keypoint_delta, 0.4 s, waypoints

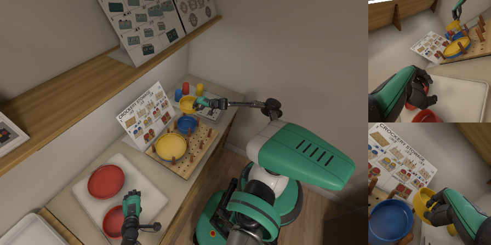R 110 837 856, -33 91 25, -74 -41 54, 0, tips 17 39 124, 23 56 125, 2 49 125, -12 51 121, -27 59 109. L -188 886 260, -8 92 39, 17 40 -90, 31, tips 15 -24 125, 21 -70 125, 4 -70 125, -12 -70 121, -27 -72 109. Base. Camera 1895, 3 75 66, 100 -4 0

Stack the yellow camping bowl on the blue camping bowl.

R493510421499502489489499488t499536480i496480490m503489494r501495497l500500500 L467542395491502495466497495t500500500i500500500m500500500l500500500 B500500500
